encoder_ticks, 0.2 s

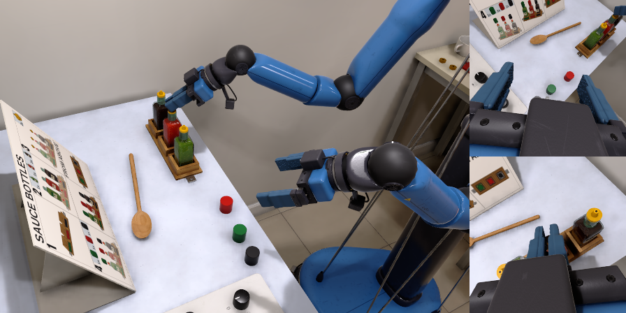R joints 22 16 98 -2 -64 2, 644 -457 158, 70 -33 -63, -42 -91 0, 8. L joints -12 22 110 32 -85 -29, 614 -17 273, 51 -65 -57, -79 -62 0, 94. Torso joints 793. Base. Camera 998 424 876, -40 -61 -69, -88 48 8
2303,2231,3165,2023,1324,2076,8,1912,2293,3301,2412,1084,1721,94,793,0,0,2048

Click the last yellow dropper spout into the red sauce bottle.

2303,2228,3164,2023,1328,2076,24,1913,2292,3301,2412,1084,1720,94,793,0,0,2048
